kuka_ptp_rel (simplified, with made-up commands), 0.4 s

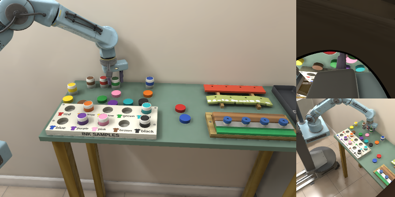R joints 42 45 5 80 -22 65 -89, 530 -379 34, 1 0 -100, 58 -81 1, 42. Torso joints 455. Base. Camera -274 -748 535, 80 20 -56, 24 -97 0

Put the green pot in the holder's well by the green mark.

PTP_REL {A1 -0.01, A2 0.22, A3 0.00, A4 -0.30, A5 -0.03, A6 0.11, A7 -0.06}
GRIP(34.4)
